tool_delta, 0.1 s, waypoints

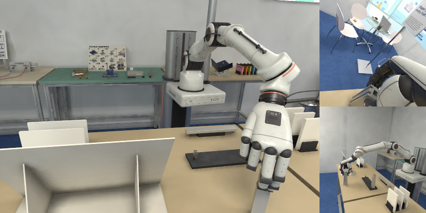R 289 365 437, -1 100 1, -41 0 -91, 26, tips 21 40 176, 33 87 178, 10 87 178, -14 57 89, -30 56 80. Base. Camera 502, 1 36 93, 100 -3 0

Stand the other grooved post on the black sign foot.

R500500500500500501486t504539486i497479493m498480491r500501495l500501496 B500501500
